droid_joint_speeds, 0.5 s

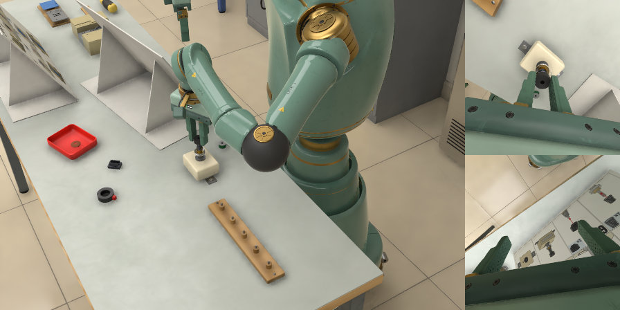R joints 121 48 -104 131 -107 100 -130, 361 -177 189, 0 0 -100, 0 100 0, 110. L joints 74 54 -69 131 123 -124 -16, 372 213 102, 0 0 -100, 74 -68 0, 22. Torso joints 314. Base. Camera 450 1377 1032, -10 -75 -65, -99 16 -3

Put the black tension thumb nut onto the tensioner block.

[0.00, 0.00, 0.00, 0.00, 0.00, 0.00, 0.00, 0.00, -0.29, -0.07, 0.34, 0.00, 0.13, -0.31, -1.95, 1.00, 0.000, 0.000, 0.000, 0.000]
